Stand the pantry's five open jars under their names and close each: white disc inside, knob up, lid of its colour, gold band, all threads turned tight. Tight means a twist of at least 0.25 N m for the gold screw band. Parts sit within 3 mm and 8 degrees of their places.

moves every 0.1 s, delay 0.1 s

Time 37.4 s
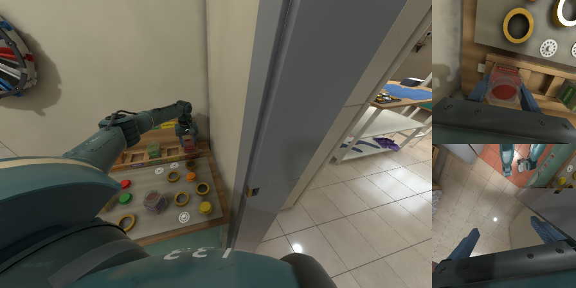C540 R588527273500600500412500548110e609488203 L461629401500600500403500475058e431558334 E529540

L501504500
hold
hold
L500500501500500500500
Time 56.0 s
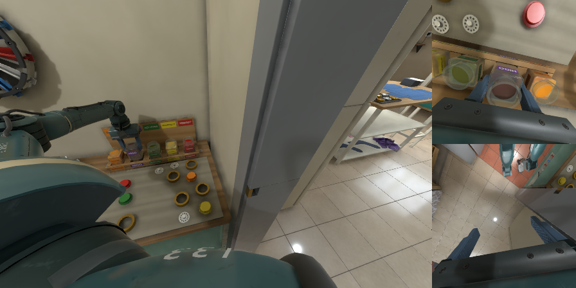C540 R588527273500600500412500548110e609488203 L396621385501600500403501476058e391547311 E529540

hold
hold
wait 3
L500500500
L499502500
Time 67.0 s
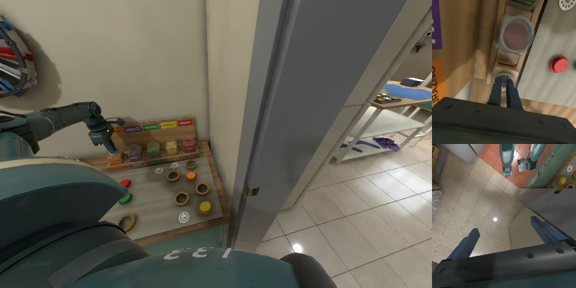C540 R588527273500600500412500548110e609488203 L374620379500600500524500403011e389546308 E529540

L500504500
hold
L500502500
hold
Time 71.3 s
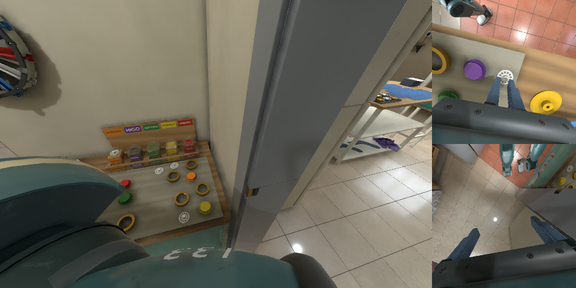C540 R588527273500600500412500548110e609488203 L380632297500600500403500475016e377521246 E529540

L497518502
L499515501
L500508500
hold
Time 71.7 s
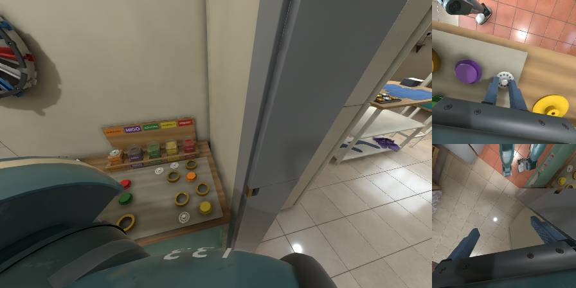C540 R588527273500600500412500548110e609488203 L378639298500600500403500475022e375525251 E529540

hold
hold
L500501500500500500478
hold
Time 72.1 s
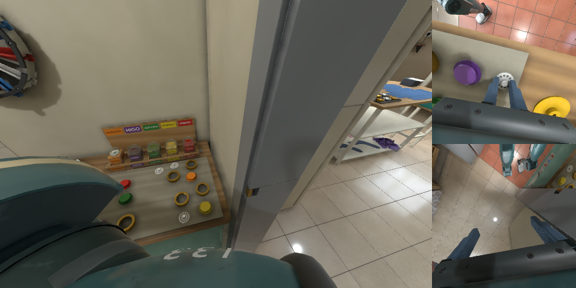C540 R588527273500600500412500548110e609488203 L378639298500600500403500475022e375525251 E529540

hold
hold
hold
hold
L500495503
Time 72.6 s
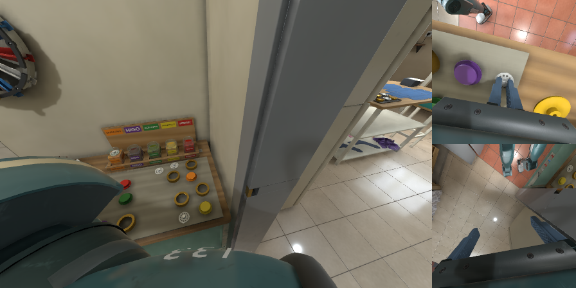C540 R588527273500600500412500548110e609488203 L379639298500600500403500475011e375525251 E529540

L501484510e501496495
L504477524e500497501
L509478541e498501518
L511481554e496509529
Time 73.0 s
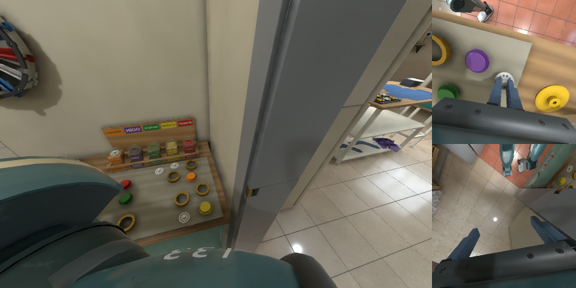C540 R588527273500600500412500548110e609488204 L379634303500600500403500475011e375525251 E529540

L512484560
L512485561
L513486560
L512486560
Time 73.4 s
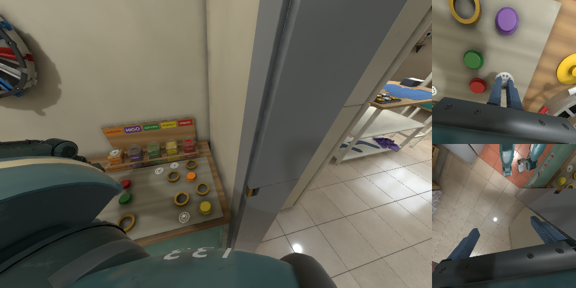C540 R588527273500600500412500548110e609488203 L385625332500600499403500475011e374529266 E529540

L512486560
L512486560
L512486560
L512486559
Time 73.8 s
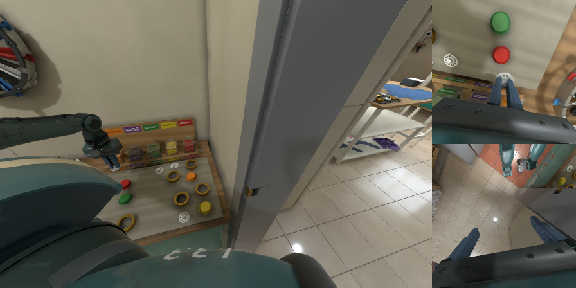C540 R588527273500600500412500548110e609488203 L391618358500600499403500475011e377536286 E529540

L512487558
L510492550
L507500535
L504503520
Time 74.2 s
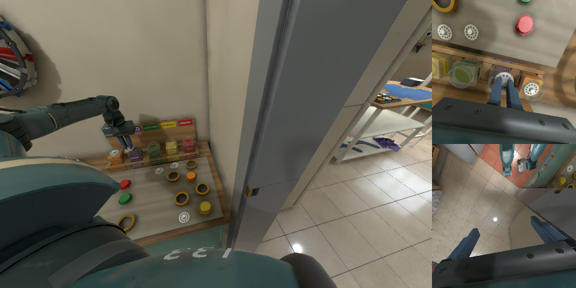C540 R588527273500600500412500548110e609488203 L395614381501600499403500476011e387543307 E529540

L501502508
hold
hold
hold
hold
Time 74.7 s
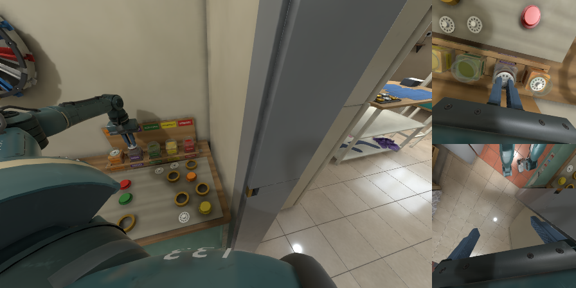C540 R588527273500600500412500548110e609488203 L396615385500600500403500476011e391545311 E529540

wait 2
L499501500
L498504501
L498505501
L499505500
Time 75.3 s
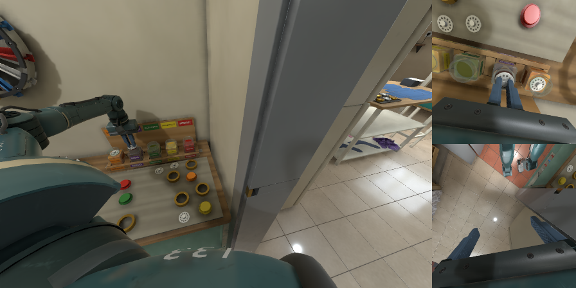C540 R588527273500600500412500548110e609488203 L395616385500600500403500476011e391545311 E529540

L500506500
L500506500
L500506500
L500505500
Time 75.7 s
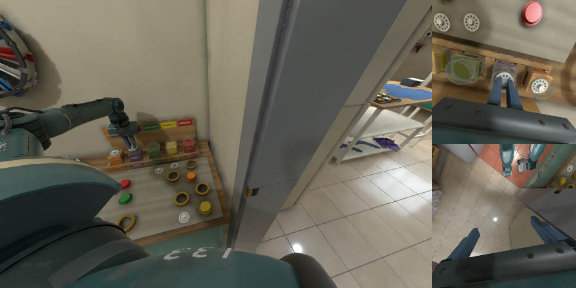C540 R588527273500600500412500548110e609488203 L395618385500600500403500476011e392545312 E529540

L500505500
L500505500
L500506500
L500505500
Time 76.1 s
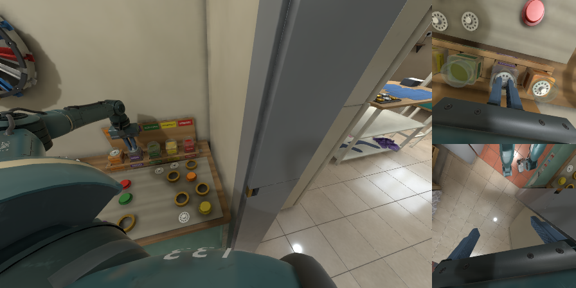C540 R588527273500600500412500548110e609488203 L395621385500600500403500475011e392546312 E529540

L500504500
hold
L500502500
hold
hold
L500500500
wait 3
L500500500500500500510
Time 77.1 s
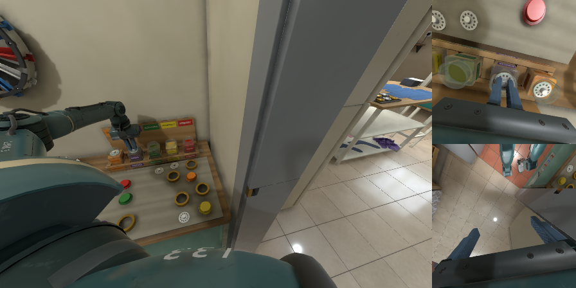C540 R588527273500600500412500548110e609488203 L395622385500600500403500475011e392547313 E529540

L500500500500500500505
hold
hold
L500494500
